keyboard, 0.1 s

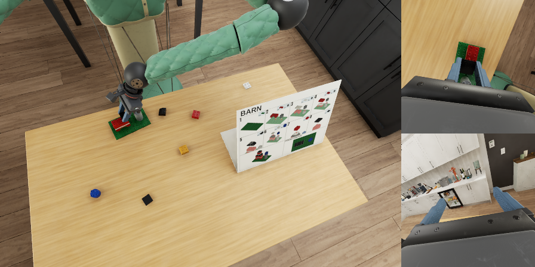R -387 180 214, 52 7 -85, -85 14 -51, 110. L -262 761 408, -42 87 -26, -52 0 85, 31. Camera 857, 6 91 40, 100 -6 0

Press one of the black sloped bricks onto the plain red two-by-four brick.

R> w1 L> a4 f3 w1 x11
